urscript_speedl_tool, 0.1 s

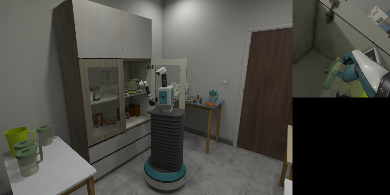R -153 277 2368, -75 -9 65, 66 0 75, 9, tips 13 32 124, 23 52 124, 6 61 126, -10 42 56, -22 42 51. Base. Camera 1558, 0 23 97, 100 1 0

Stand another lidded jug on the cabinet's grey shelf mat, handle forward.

speedl(in_tool([0.000, 0.000, 0.000, 0.00, 0.00, 0.00]), a=5)
rq_move(255)
set_thumb([0.000, 0.000, 0.000])
set_index([0.000, 0.000, 0.000])
set_middle([0.000, 0.000, 0.000])
set_ring([0.000, 0.000, 0.000])
set_little([0.000, 0.000, 0.000])
set_base([0.076, -0.041, -0.10])
